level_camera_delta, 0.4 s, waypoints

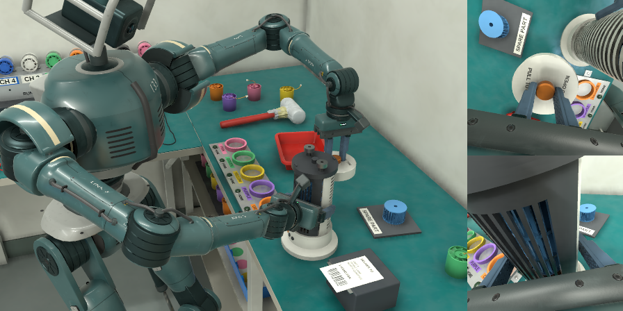R 176 747 1009, 53 35 77, 83 0 -57, 93. L 249 687 1126, 0 100 0, -97 0 -26, 29. Base. Camera 871, -1 52 86, 100 2 0

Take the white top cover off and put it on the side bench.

R499500500500499501460 L477597519500500501471 B500500500
